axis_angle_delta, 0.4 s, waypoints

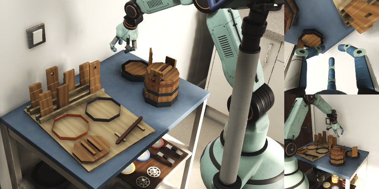R 609 -56 220, 39 -12 -92, 90 28 34, 39, tips 0 -27 146, 24 14 147, -24 14 147. Base. Camera -325 1044 1079, 47 -64 -61, -77 -63 7

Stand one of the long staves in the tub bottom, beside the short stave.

position: 3.6 12.1 0.1; rotation: -0.01 0.46 -0.89 23.1; thumb: 0.0 0.0 0.0; index: 0.0 0.0 0.0; middle: 0.0 0.0 0.0
base: 0.0 0.0 0.0
